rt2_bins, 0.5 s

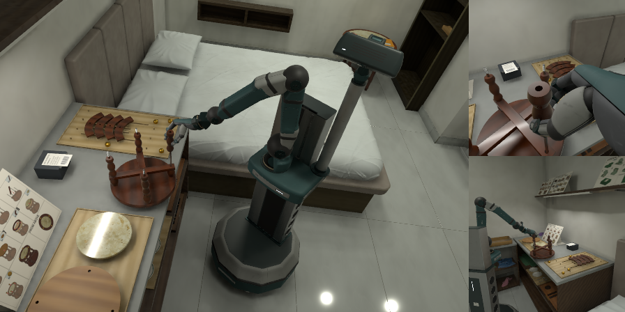R 376 -362 1052, 68 -6 -73, -9 -100 0, 26, tips 15 24 124, 24 64 126, 7 66 125. Base. Camera 1052 472 2048, -58 -41 -71, -66 74 11

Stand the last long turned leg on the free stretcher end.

0 128 127 62 128 128 128 226 128 128 128 128 128 128 128 128 128 128 128 128
